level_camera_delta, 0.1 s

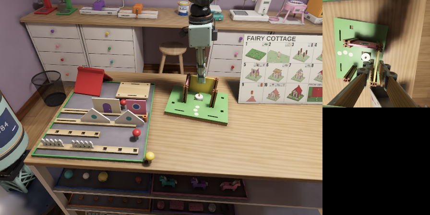R 189 472 750, 16 99 -4, 24 0 97, 17. Camera 578, 1 66 75, 100 -2 0

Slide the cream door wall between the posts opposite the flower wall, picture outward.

R500477500
